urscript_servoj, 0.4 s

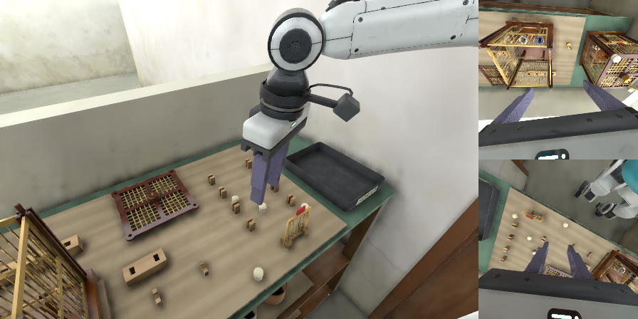R joints 136 48 -125 115 116 -76 27, 412 -215 282, 6 4 -100, -48 87 0, 48. L joints 142 82 -89 129 102 -114 66, 340 382 429, 47 17 -87, -35 94 0, 128. Torso joints 404. Base. Head -25 37. Camera 149 -37 587, 72 -34 -60, -42 -91 0
servoj([2.3795, 0.8296, -2.1824, 2.0022, 2.0247, -1.3343, 0.4658]) # right
rq_move(159) # right
servoj([2.4788, 1.4280, -1.5517, 2.2573, 1.7729, -1.9900, 1.1445]) # left
rq_move(0) # left
set_torso([0.404])
set_base([0.000, 0.000, 0.0000])
set_head([-0.4344, 0.6466])

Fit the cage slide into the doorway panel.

servoj([2.2239, 1.0877, -2.1549, 2.0441, 1.7871, -1.3803, 0.5472]) # right
set_base([0.000, 0.000, 0.0001])
